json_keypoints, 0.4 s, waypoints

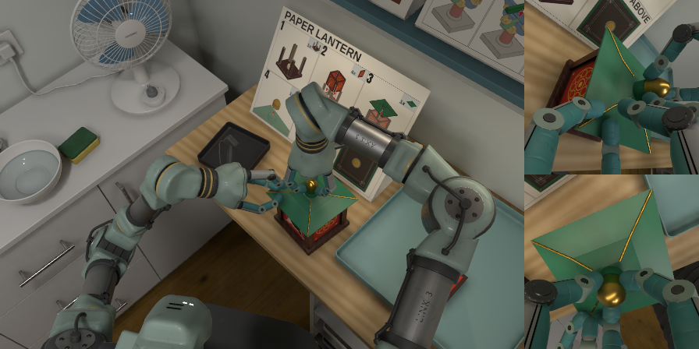R 508 -58 161, 0 0 -100, -100 -1 0, 20, tips 0 -18 146, 16 8 146, -16 9 146. L 496 13 139, 39 -76 -52, 23 -46 86, 15, tips 0 15 146, 13 -9 147, -13 -8 147. Base. Camera -32 -168 1033, 52 21 -83, 26 -96 -8
{"right": {"points": [508.2, -58.7, 280.6, 528.5, -58.2, 160.6, 488.4, -58.6, 160.5], "thumb": [0.0, -17.8, 145.7], "index": [16.1, 8.0, 145.8], "middle": [-16.1, 9.2, 146.2]}, "left": {"points": [448.8, 104.7, 200.8, 500.0, 5.4, 153.8, 492.1, 21.5, 124.0], "thumb": [0.0, 15.4, 146.3], "index": [12.7, -9.2, 146.8], "middle": [-12.7, -8.4, 146.7]}, "base": [0.0, 0.0, 0.000]}

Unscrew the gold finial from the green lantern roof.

{"right": {"points": [508.6, -58.8, 280.5, 513.5, -46.6, 160.6, 503.8, -70.0, 160.5], "thumb": [0.0, 0.2, 136.7], "index": [-6.2, -3.6, 131.9], "middle": [7.9, -3.0, 131.4]}, "left": {"points": [449.6, 104.1, 196.2, 502.0, 2.1, 153.5, 490.8, 24.5, 112.9], "index": [16.6, -15.0, 148.9], "middle": [-15.2, -21.6, 149.0]}, "base": [-0.1, 0.1, 0.000]}
